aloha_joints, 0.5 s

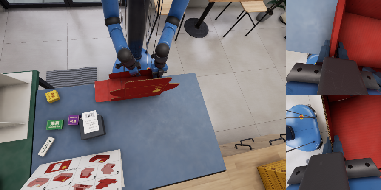R joints -6 -3 112 23 -103 -77, 419 -95 37, 5 38 -92, 100 -2 5, 7. L joints -31 5 106 -10 -91 28, 483 22 45, 36 -1 -93, -2 -100 1, 23. Torso joints 692. Base. Camera 821 -233 843, -29 17 -94, 19 98 11
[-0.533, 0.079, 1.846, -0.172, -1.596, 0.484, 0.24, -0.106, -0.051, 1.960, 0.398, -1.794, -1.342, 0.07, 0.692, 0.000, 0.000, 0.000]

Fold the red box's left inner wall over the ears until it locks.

[-0.534, 0.126, 1.783, -0.221, -1.612, 0.475, 0.15, -0.100, -0.040, 1.934, 0.397, -1.796, -1.347, 0.00, 0.691, 0.000, 0.000, 0.000]
